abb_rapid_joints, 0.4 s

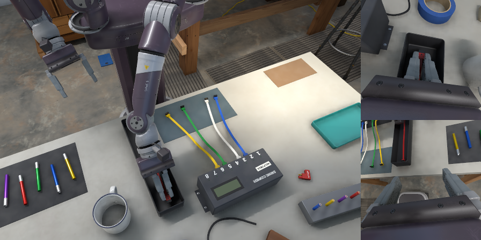R joints 88 -4 62 130 85 45 -2, 229 -300 148, 69 18 -70, 14 -98 -11, 94. L joints -42 81 12 44 -84 30 -65, 624 -176 26, 74 -1 -67, -1 -100 0, 13. Torso joints 743. Base. Camera 879 -253 744, -53 25 -81, 43 90 0
T_ROB_R: MoveAbsJ [88.1,-4.2,61.6,129.9,85.4,44.7,-2.1], vmax, fine, tool0;
T_ROB_R: g_MoveTo 94.0;
T_ROB_L: MoveAbsJ [-42.3,80.5,11.7,44.1,-84.5,29.7,-65.4], vmax, fine, tool0;
T_ROB_L: g_MoveTo 12.9;
Set_torso [743.1];
Set_base [0.0,0.0,0.0];

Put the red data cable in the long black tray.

T_ROB_L: MoveAbsJ [-42.2,81.1,10.7,44.1,-83.2,29.6,-66.8], vmax, fine, tool0;
T_ROB_L: g_MoveTo 24.9;
Set_base [0.1,0.0,0.0];
